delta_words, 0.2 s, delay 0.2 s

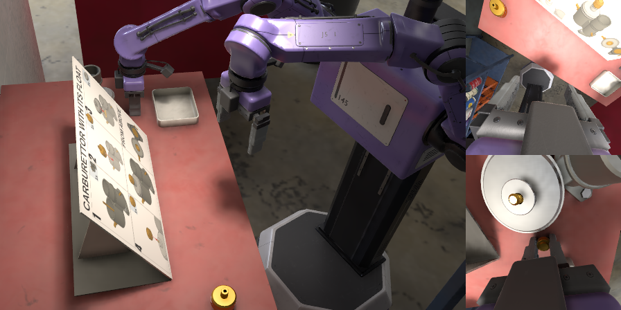R -173 934 1041, 0 100 0, -18 0 98, 26. L 81 700 733, 0 100 0, -59 0 81, 94. Base. Camera 947, 7 72 69, 100 -10 0

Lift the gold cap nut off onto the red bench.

R right 0 tipaway 0 open 15 L right 0
